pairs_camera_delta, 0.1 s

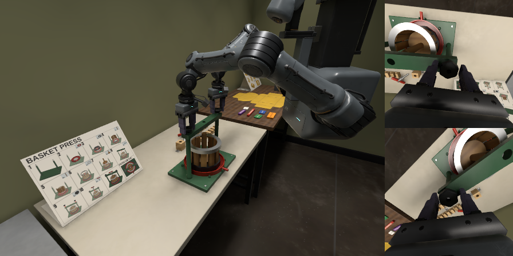R 136 -100 1053, 2 90 44, -88 23 -42, 52. L -21 3 847, 2 90 43, -64 34 -69, 52. Base. Camera 664, -2 -90 -44

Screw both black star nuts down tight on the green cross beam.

R: position x=+0 y=+0 z=+0 grip=-22 | L: position x=+0 y=+0 z=+0 rotation rx=+0.0 ry=+0.4 rz=+0.2 grip=-22 | base forward=+0 left=+0 turn_left=+0.0
